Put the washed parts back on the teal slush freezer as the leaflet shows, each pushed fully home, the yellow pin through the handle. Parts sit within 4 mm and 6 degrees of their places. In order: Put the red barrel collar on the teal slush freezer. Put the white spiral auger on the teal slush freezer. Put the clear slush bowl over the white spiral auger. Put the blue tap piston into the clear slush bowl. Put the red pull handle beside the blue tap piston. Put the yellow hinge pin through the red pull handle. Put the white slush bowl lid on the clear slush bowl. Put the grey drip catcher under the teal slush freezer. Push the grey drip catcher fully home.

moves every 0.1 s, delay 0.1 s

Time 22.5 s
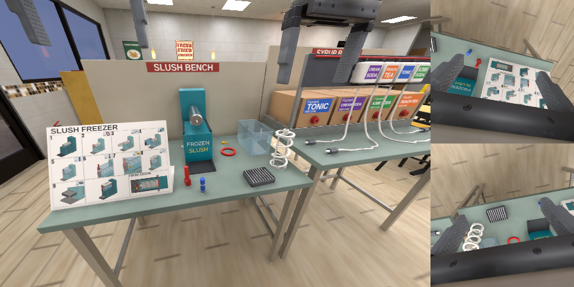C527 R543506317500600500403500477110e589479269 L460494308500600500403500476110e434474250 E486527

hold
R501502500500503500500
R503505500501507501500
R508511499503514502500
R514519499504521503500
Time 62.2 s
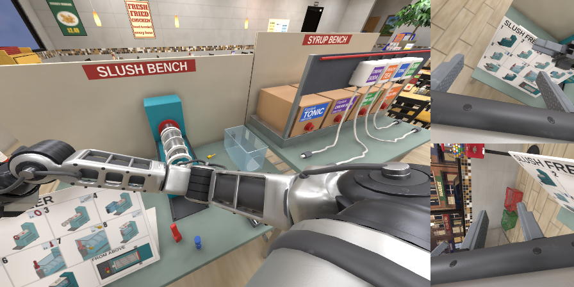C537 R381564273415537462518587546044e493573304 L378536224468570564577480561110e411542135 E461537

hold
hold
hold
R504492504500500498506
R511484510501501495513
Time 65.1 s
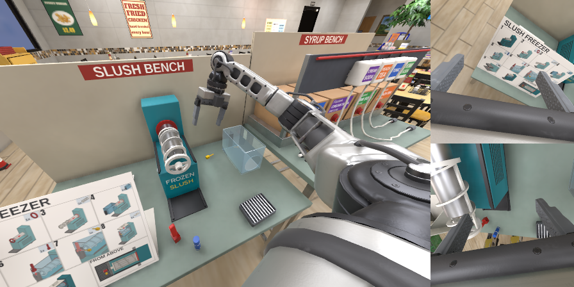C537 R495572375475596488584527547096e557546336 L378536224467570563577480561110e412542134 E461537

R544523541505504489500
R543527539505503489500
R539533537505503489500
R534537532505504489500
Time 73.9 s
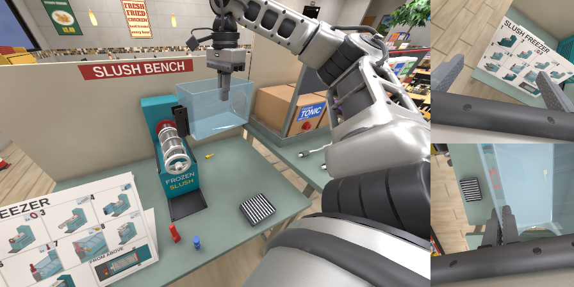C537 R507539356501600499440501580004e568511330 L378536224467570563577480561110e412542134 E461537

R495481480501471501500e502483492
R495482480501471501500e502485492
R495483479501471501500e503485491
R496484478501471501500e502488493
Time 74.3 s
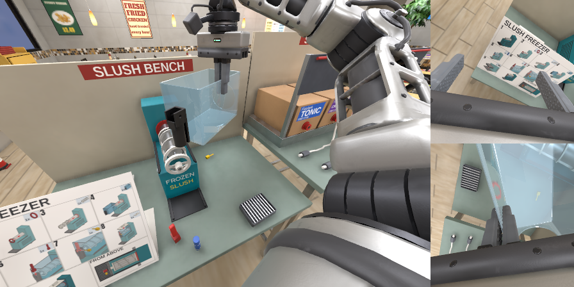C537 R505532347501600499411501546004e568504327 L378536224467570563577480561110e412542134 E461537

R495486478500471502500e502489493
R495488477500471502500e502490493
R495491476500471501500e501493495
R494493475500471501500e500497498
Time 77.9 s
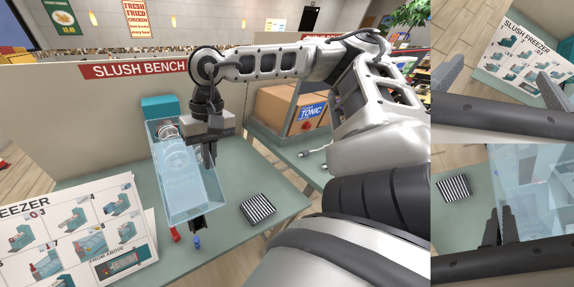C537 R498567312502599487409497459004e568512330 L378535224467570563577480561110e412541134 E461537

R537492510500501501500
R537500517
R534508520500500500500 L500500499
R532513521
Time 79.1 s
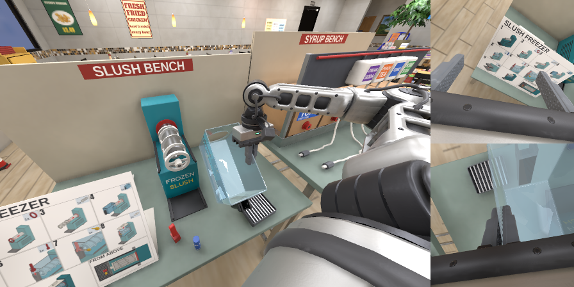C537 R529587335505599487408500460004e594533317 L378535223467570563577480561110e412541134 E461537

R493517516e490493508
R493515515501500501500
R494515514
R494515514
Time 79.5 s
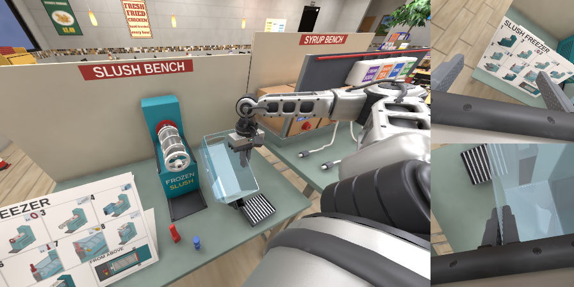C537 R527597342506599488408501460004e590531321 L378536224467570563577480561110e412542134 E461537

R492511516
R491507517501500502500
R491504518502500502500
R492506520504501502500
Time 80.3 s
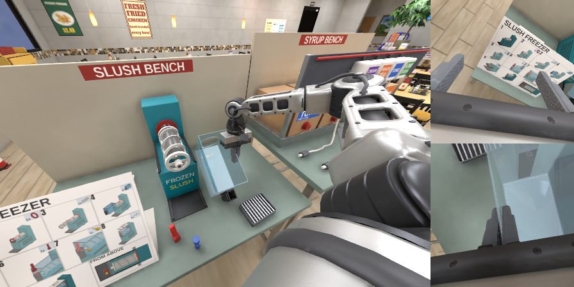C537 R521604357505599487408499460004e578529329 L378536224467570563577480561110e412542134 E461537

R493514519508501502500
R493515519
R494516518507500501500
R494517518507500501500
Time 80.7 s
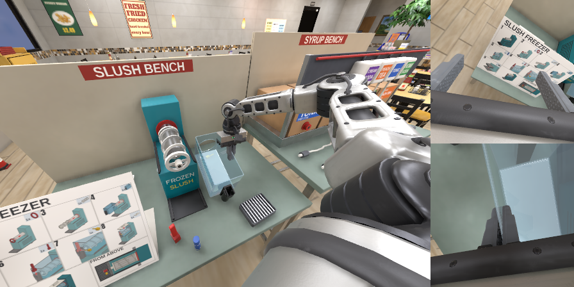C537 R517609364503599489408499461003e572530332 L378536224467570563577480561110e412542134 E461537

R494517516507500501500
R495517515506500501500
R496515512506500501500
R498512509
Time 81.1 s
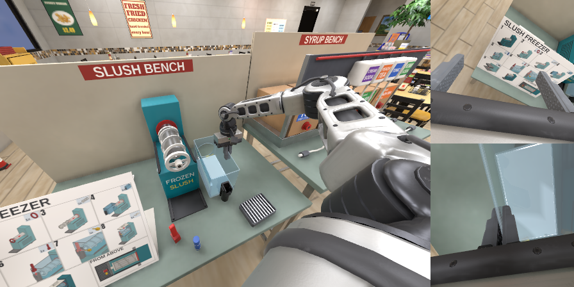C537 R514614371502600493408499460004e566532334 L378536224467570563577480561110e412542134 E461537

R500508505
R501505502
hold
hold
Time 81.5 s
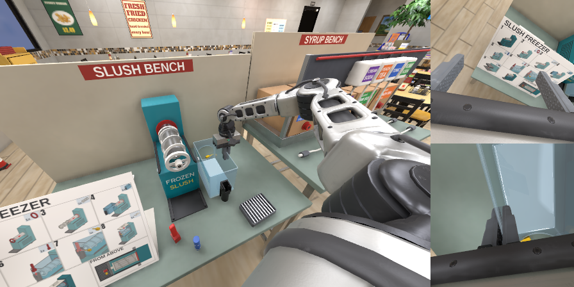C537 R513617374501600494408499461004e564533335 L378536224467570563577480561110e412542134 E461537

R502497500
R502489499
R502475497
R502462492499500501500
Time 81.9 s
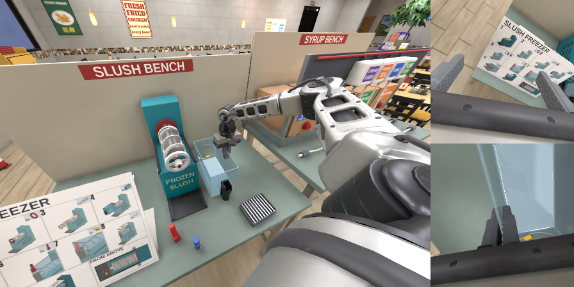C537 R514614373502600498408501461004e566532334 L378536224467570563577480561110e412542134 E461537

R506457484498500501500
R511459476497500501500
R513463469497500500500
R514467465497500500500
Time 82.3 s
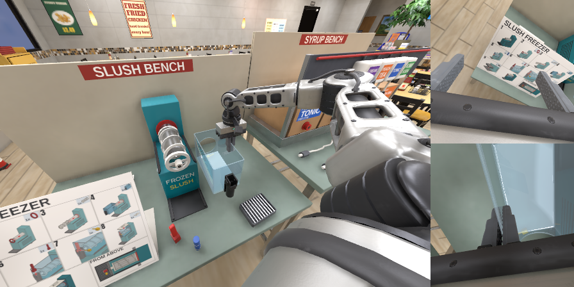C537 R518598366503600496408501460004e574528331 L378536224467570563577480561110e412542134 E461537

R515471461497500500500
R516474459496500500500
R515477458496500500500
R514479457
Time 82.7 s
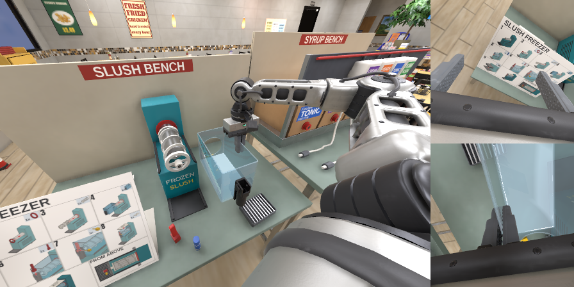C537 R524586349504600493408501460004e586529324 L378536224467570563577480561110e412542134 E461537

R513481455497500500500
R511484456
R508489466497500500500
R505493477
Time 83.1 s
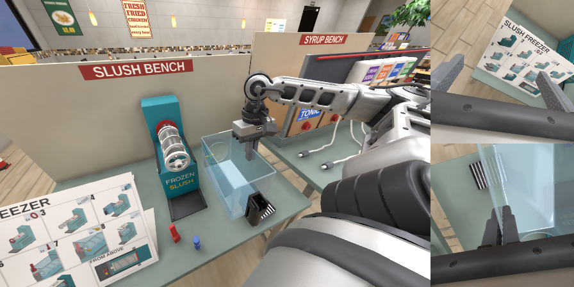C537 R529579331505599491408501460004e595532317 L378536224467570563577480561110e412542134 E461537

R502496488
R500497495
hold
hold
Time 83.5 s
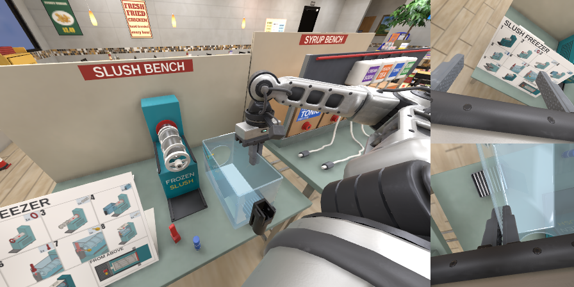C537 R530578327506599490408501460004e597533315 L378536224467570563577480561110e412542134 E461537

R492498496499500502500
R484497491
R473496486
R464495482e474477521
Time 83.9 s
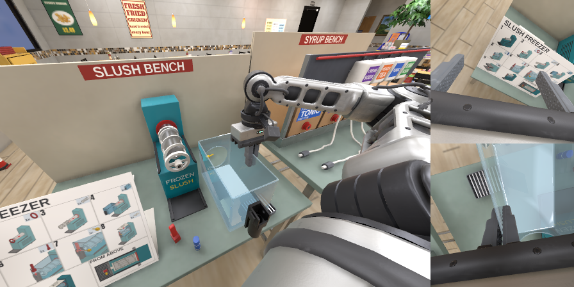C537 R526578325505599490408500460004e595532317 L378536224467570563577480561110e412542134 E461537

R459494480500500502500
R459492481
R458493482500499502500
R456494486500498504500
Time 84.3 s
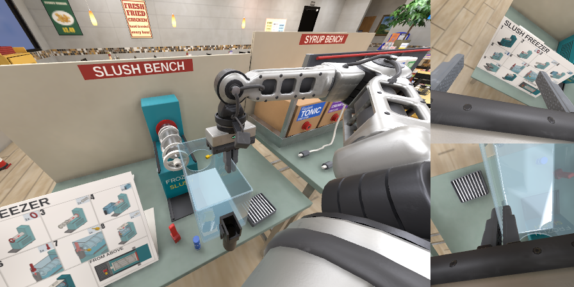C537 R509576317506599491407502462006e580521326 L378535224467570563577480561110e412542134 E461537

R460495491
R470496495
R481496500
R486497504
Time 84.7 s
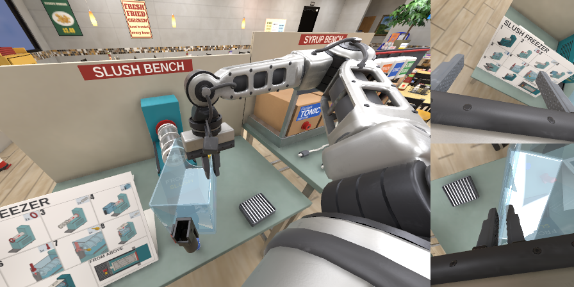C537 R498575312508599490407504463013e564515332 L378535224467570564577481561110e411542134 E461537

hold
hold
R491498508 L492493503500502498488
R494498509 L490486508501504496470
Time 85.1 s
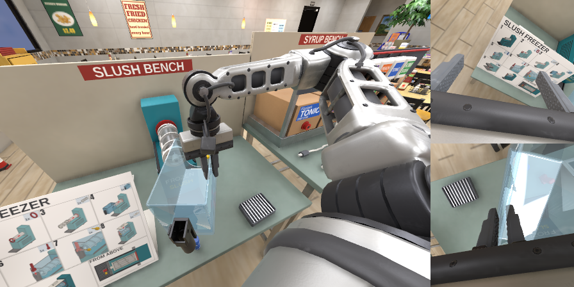C537 R498575312508599490407504463013e563515333 L378535224467570564577480561110e411542134 E461537

R499498511 L502486527502507493500
R507498509 L520490546503509491490
R512498510 L533497555502509492500
R513497510 L537504555502507493492
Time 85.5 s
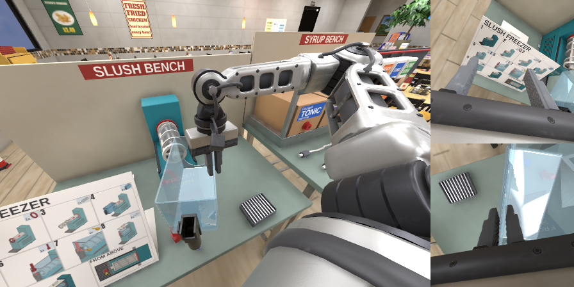C537 R501575315504599491407501462011e569517331 L382530237482571568580470552070e403536142 E461537

R512497510e519504492 L539509553502506493500
R512498510e517504492 L540512550502506494492
R512498514 L541514549502505495500
R512499513 L541516549502504495493e481486541
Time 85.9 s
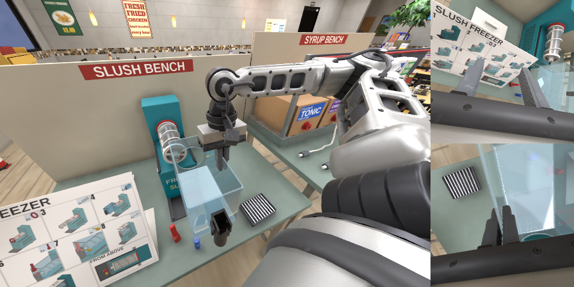C537 R506575320503600491408499460004e576519328 L399534260496570571581462543054e392529156 E461537

R511499513 L541518548502504496500
R513499511 L541519547502504497493
R516499510 L541521545502504496500
R519499510 L541523545501503497497
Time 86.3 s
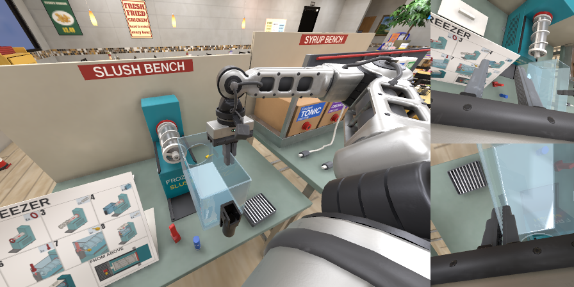C537 R512576325503600492408499460004e582522326 L417542281504569572581456538040e384524176 E461537

R522499507 L540525544501502498500
R526499505 L540526543e501500561
R527499502 L540528541e507502562
R525499500 L540530541501500500500e512506561
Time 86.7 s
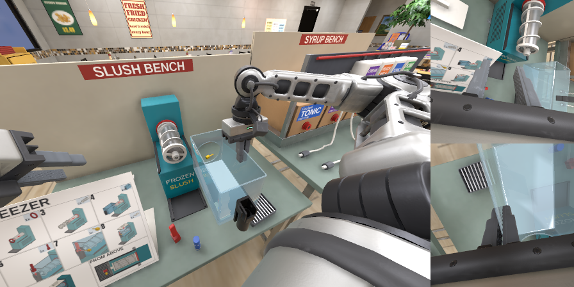C537 R522576328503600492408499460004e590528320 L435553300508569572581453535037e382524203 E461537

R519499499 L539532540e517512559
R512498499 L538534538e522516556
R505498499 L538536536e526521552
L538539534e528525547
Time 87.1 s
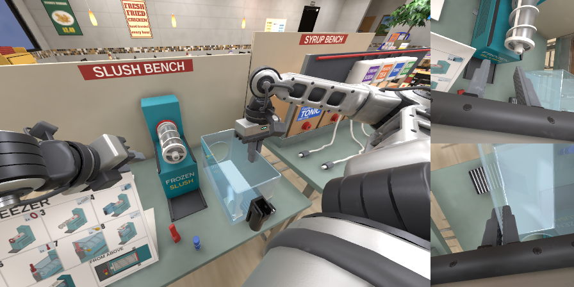C537 R530576328503600492408499460004e597533315 L452567316509568572581453535037e390528229 E461537

Re501499499 L536541532e530526541
L534540529e530526534
L527533521e525523524
L517523514e518515515
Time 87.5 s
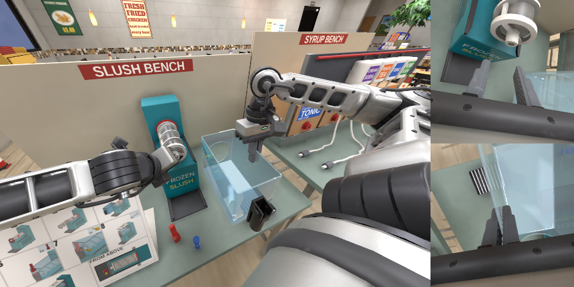C537 R530576328503600492408499460004e597533314 L468584329509568572581453535037e403538247 E461537

L507512507
hold
hold
hold
hold
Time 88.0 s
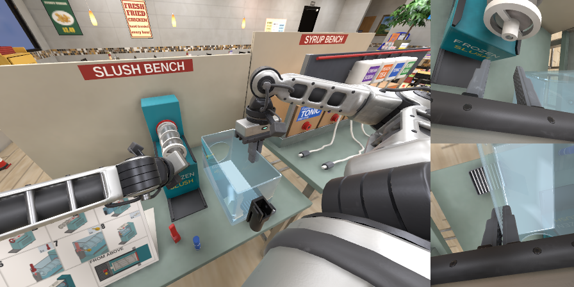C537 R530576328503600492408499460004e597533314 L471589332508568573581453535037e408543251 E461537

L497500504500500501500
L495500510499500502500
L493500517498499504500
L492500522499499505500
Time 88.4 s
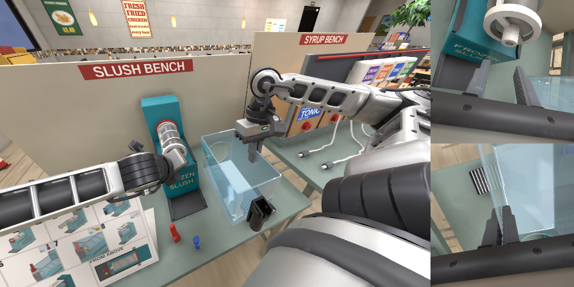C537 R530576328503600492408499460004e597533314 L470589335507569572582455536037e409542252 E461537

L492500521499500504500
L493500516
L495499510
L498500506
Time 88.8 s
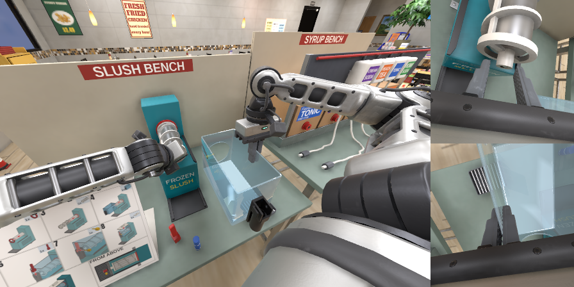C537 R530576328503600492408499460004e597533314 L467589343503570571584459537037e413541255 E461537

L499500503
hold
hold
L499500499500499500463
hold
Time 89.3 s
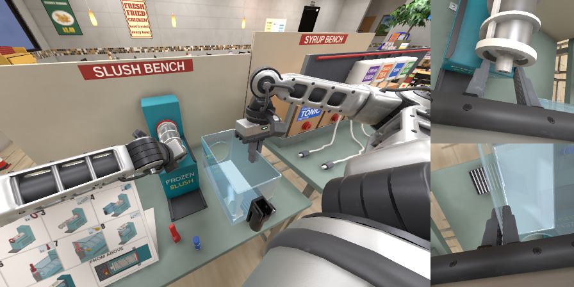C537 R530576328503600492408499460004e597533314 L466589344503570571584459536037e413541255 E461537

hold
L499500500500500500500
hold
hold
L499500500502500496500
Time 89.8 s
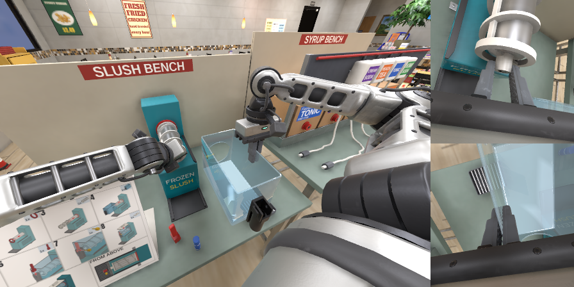C537 R530576328503600492408499460004e597533314 L466589344503570571583459537023e413541255 E461537

L499500500505500490500
L499499500507500484500e485516486
L499499501508500481500
L499499501508500483500
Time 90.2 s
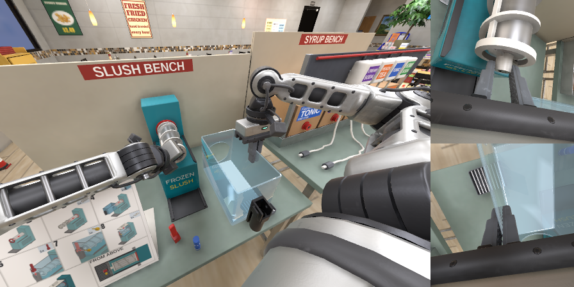C537 R530576328503600492408499460004e597533314 L466589344512564575577446534023e409546252 E461537

L498499501506500487500
L498499500503499493500
hold
hold
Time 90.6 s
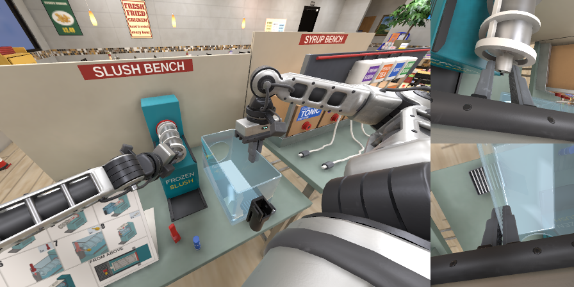C537 R530576328503600492408499460004e597533314 L467588344524554580565429528023e406553246 E461537

hold
L498500500500500500515
hold
hold
hold
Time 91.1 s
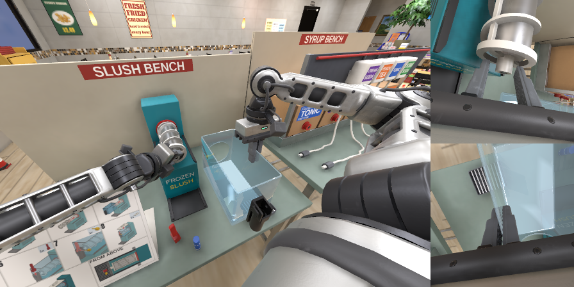C537 R530576328503600492408499460004e597533314 L466589345524555580564429529038e405553246 E461537

hold
R501498499 L501499500
R500498499
L500500500
R499498500
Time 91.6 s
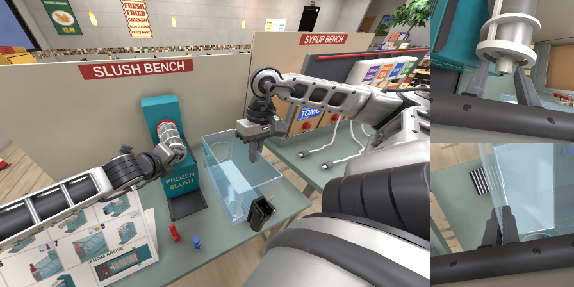C537 R530576328503600492408499460004e597534314 L466588345524554580564429529038e405553246 E461537

L500500498
L502500495
L505499488e497502496
L509499481e495502494
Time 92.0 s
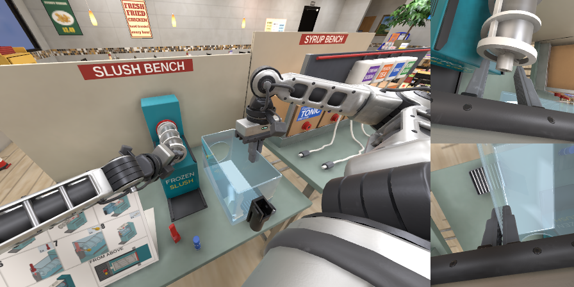C537 R530576328503600492408499460004e597534314 L467589343524554580564429529038e405554246 E461537

L503494475e490500489
L491483472e481492482
L477471470e473481474
L467465469e470474467
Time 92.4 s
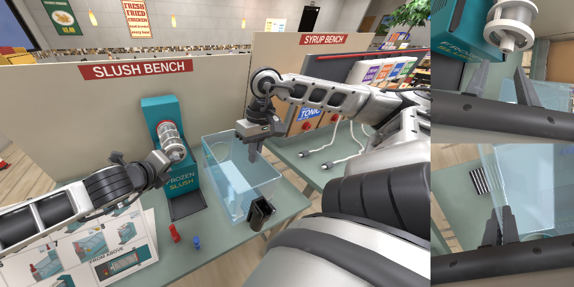C537 R530576328503600491408499460004e597533314 L466584332524554580564429529038e400553241 E461537

L462465468e470472460
L461467465e473472455
L460469463e476472449
L460471461e480475443
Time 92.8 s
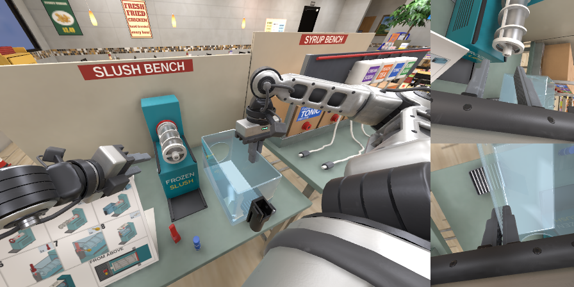C537 R530576328503600491408499460004e597533314 L450569318524554581564429529038e388542224 E461537

L460474459e485480439
Re501498499 L461476457e492483435
L461479456499500501500e498485434
L461481455497500502500
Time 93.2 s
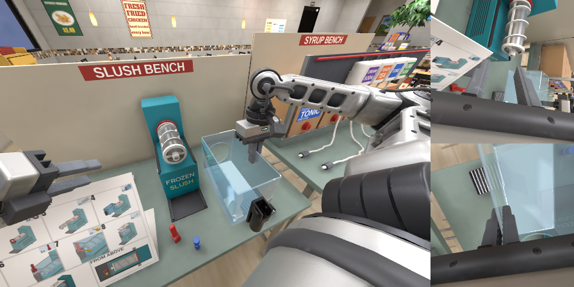C537 R530577328503600492408499460004e597533314 L432559300524555580565429529038e381533198 E461537

R496497498 L461483453496499503500
R490497493 L461485452495499504500
R480497486 L461488451493499505500
R470496480 L461490450492499505500
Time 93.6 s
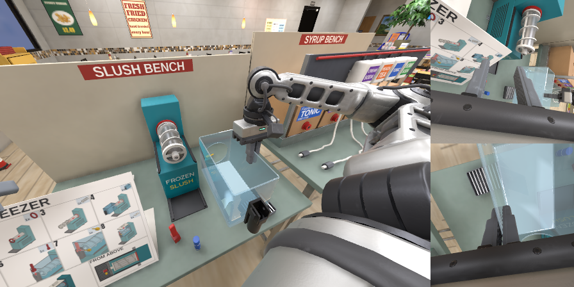C537 R527576326503600492408499460004e596533316 L416552280519561577568435534038e385531172 E461537

R464495477 L461492448491499506500
R462495476 L462494447490499506500
R461495477e459473521 L463495446489499506500
R460496479500499501500e455471518 L464497446488498507500e519507474
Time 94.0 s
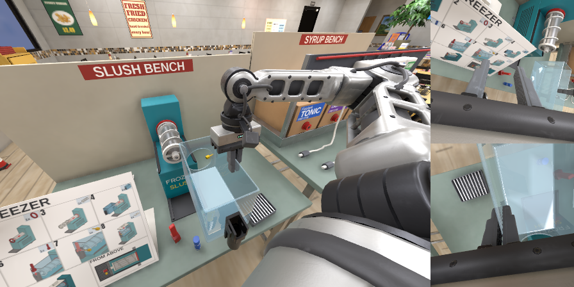C537 R511575316503600492408500460004e584524325 L400549257512572568572446544038e393532153 E461537

R464497483 L464500444487498508500
R473497490 L465502443486498509500
R484496495 L470506442484498510500
R493498498 L476512442481498511500
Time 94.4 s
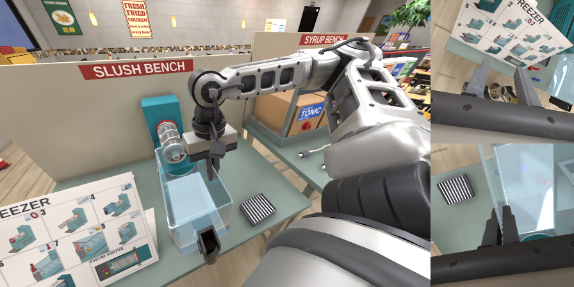C537 R498575310504600492409500459004e567514331 L385550234500584553576465555038e401535143 E461537

R498498500 L487514453481498510500
L501514475486498508500
L507510492492499505500
L504505498
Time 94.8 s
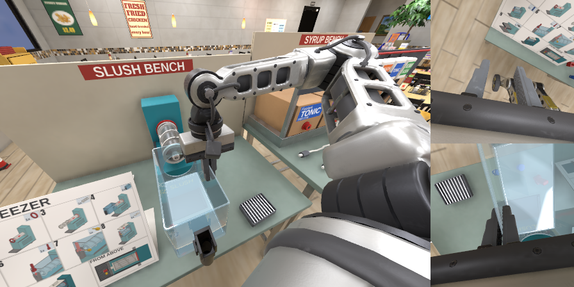C537 R497575310503600492409500459004e565514332 L382555218487593533578488562038e407537138 E461537

hold
hold
hold
R496498509
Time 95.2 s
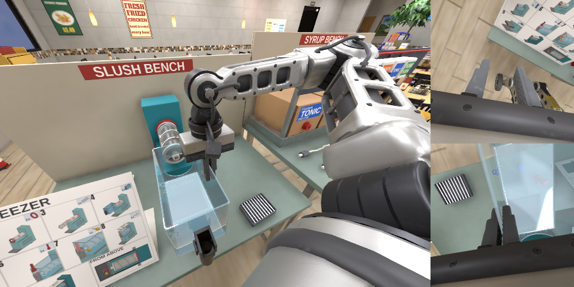C537 R497575310503600492409500459004e565514332 L382556218487594532577490562038e407537138 E461537

R492497519
R489497523 L500500500
R489496522
R490497521
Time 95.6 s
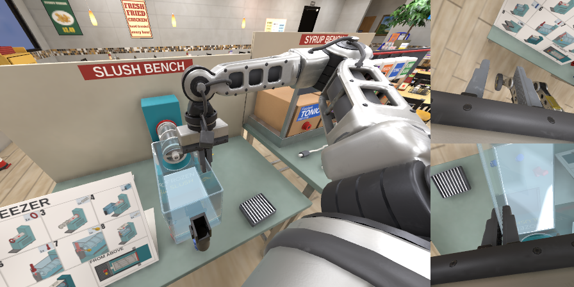C537 R494574318503600492409500459004e564514332 L382556218487594532578490562038e407537138 E461537

R491498520
R491498520
R490498521499500501500e490497501
R487498528500501501500
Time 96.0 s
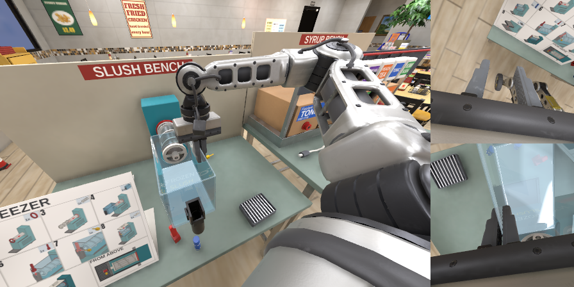C537 R490574327504600492409500459004e561515333 L382556218487594532578490562038e407537138 E461537

R484498533
R484499536
R484498536
R483498536
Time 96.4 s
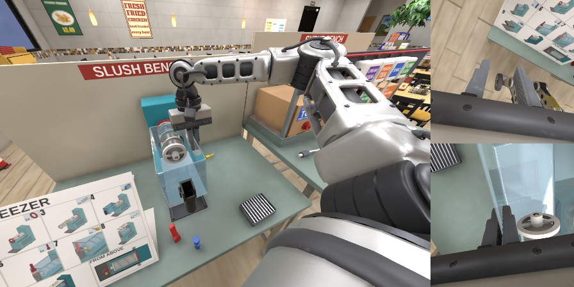C537 R484574341504600492409500460004e554514335 L382556218487594532577490562038e407537138 E461537

R483498536
R485499532
R487499528e478500501
R488499525
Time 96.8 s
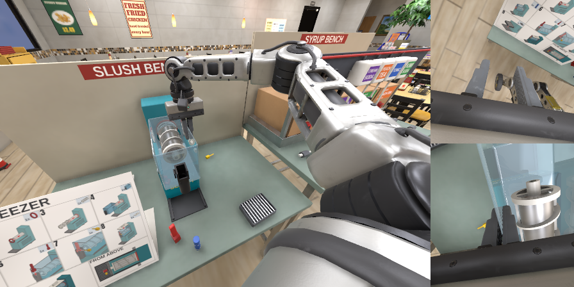C537 R477574356504600492408500460004e544516336 L382556218487594532578490562038e407537138 E461537

R489498523
R492498518
R494498512
R495498509
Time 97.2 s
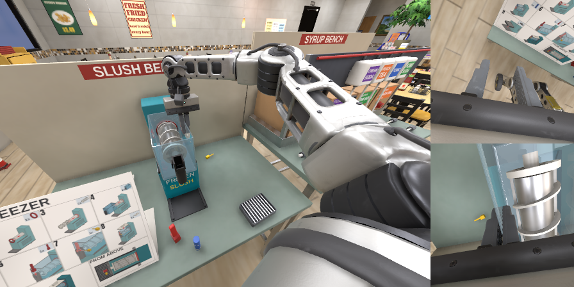C537 R473575365504600492408500460004e536517336 L382556218487594532578490562038e407537138 E461537

R495498510
R495498511
R496498509
R497497505
